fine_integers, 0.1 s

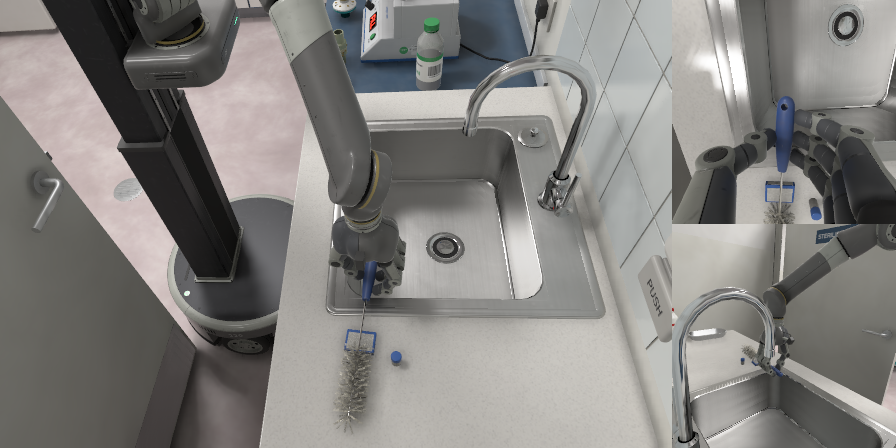R 489 -495 38, 1 3 -100, 99 -11 1, 19, tips 0 -21 175, 30 20 178, 0 21 177, -30 18 178. Camera 536 -997 864, -11 60 -80, 99 6 -10
48940,-49527,3849,-23240,-20897,-435,1869,0,-2128,17505,3034,2037,17765,0,2072,17708,-3034,1822,17784

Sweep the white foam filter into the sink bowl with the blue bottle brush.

49222,-47435,3871,-23198,-20890,-445,403,0,-83,16622,3034,858,17339,0,1258,17471,-3034,672,17367
